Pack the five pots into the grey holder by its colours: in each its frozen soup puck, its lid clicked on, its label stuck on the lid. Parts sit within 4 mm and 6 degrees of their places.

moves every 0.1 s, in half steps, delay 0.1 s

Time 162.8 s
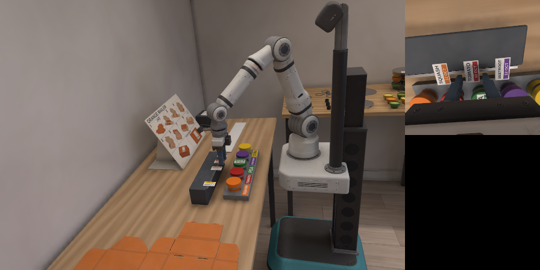C524 R501667549500600500528500596040e571558580

hold
hold
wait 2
R500500500499500502496
hold
hold
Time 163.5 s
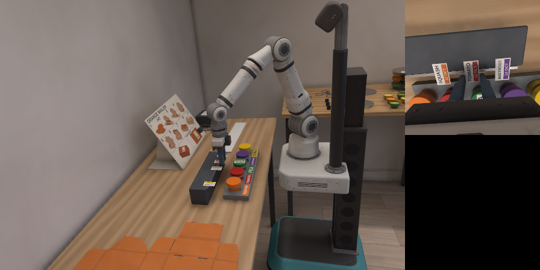C524 R501667549500600500527500596028e572558580

R507494498
R515486494
R520478491
R523476485
R532480464
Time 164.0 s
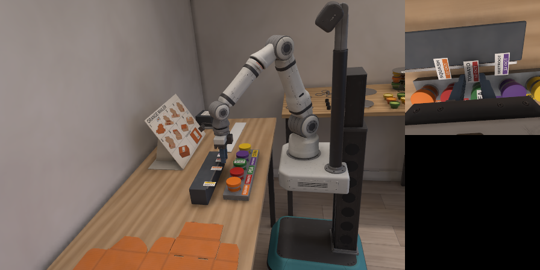C524 R503665548499600500527500596028e575557581

R544490441
R554502423
R554510423
R539520444
R520526470
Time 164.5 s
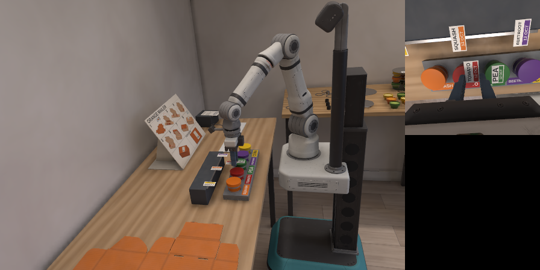C524 R515663534499600500527500596028e580556578

R506520490
hold
hold
hold
R500506500500498500500
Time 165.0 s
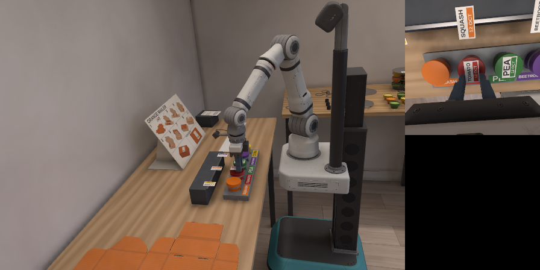C524 R517667530500600500527500596028e579556576

R501510498
R501510498500498500500
R501506498500498500510
R500502500500498500506
hold
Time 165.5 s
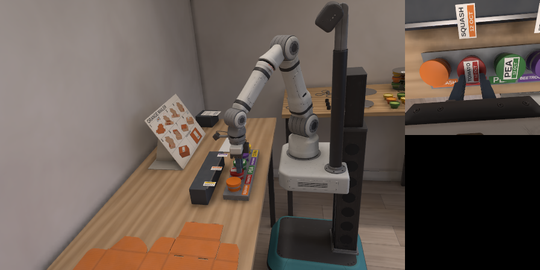C524 R518669530500600500526500597028e578557575

hold
R500498500
R499494502
R496492502500500500479
R490492502
